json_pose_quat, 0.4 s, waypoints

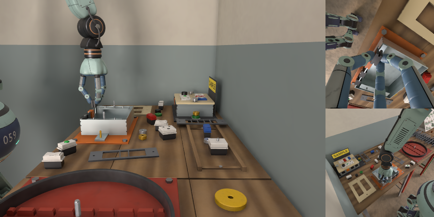R 293 178 85, 0 0 -100, 100 -9 0, 9, tips 0 -19 148, 7 5 147, -7 5 147. Base. Camera 464 -718 271, 8 97 -24, 100 -8 0
{"arm": {"position": [0.293, 0.178, 0.085], "rotation": [0.001, -0.739, -0.674, 0.000], "gripper": 0.009, "thumb": [0.000, -0.019, 0.148], "index": [0.007, 0.005, 0.147], "middle": [-0.007, 0.005, 0.147]}, "base": [0.000, 0.000, 0.000]}

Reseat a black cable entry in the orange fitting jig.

{"arm": {"position": [0.293, 0.177, 0.070], "rotation": [0.001, -0.741, -0.671, 0.000], "gripper": 0.000, "thumb": [0.000, -0.008, 0.143], "index": [0.003, -0.003, 0.143], "middle": [-0.003, -0.002, 0.143]}}
